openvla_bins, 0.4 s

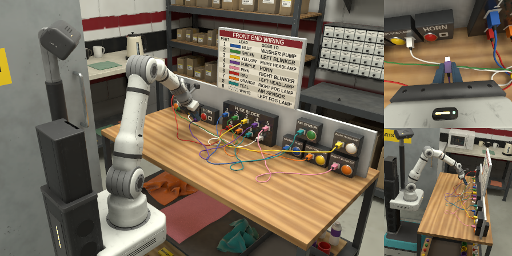R 22 -53 1761, 39 61 69, 69 30 -66, 17. Base. Camera 748, 0 -91 -41

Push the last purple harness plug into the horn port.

154 130 164 128 124 127 0 128 128 128
